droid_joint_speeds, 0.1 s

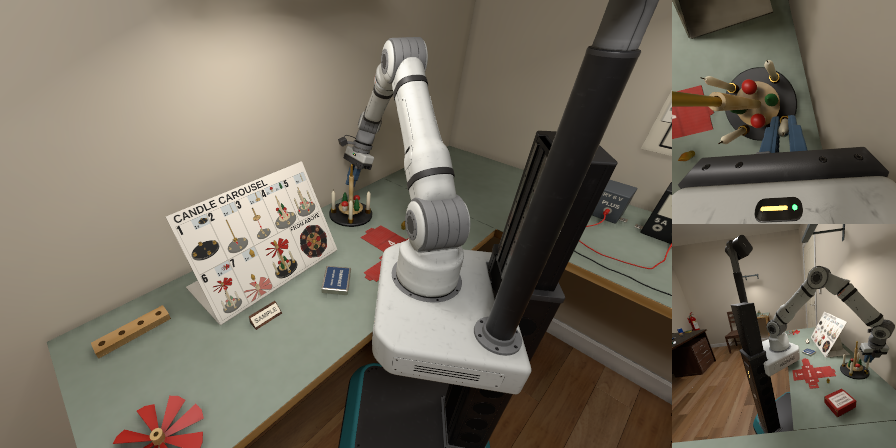R joints 69 43 95 23 53 -129, 318 -487 100, 25 24 -94, 70 -71 0, 12. Torso joints 519. Base. Camera 156 649 725, 15 -80 -58, -98 -18 -1

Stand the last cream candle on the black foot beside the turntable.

[0.00, 0.08, 0.00, 0.02, -0.07, -0.04, 0.91, 0.000, 0.000, 0.000, 0.00]
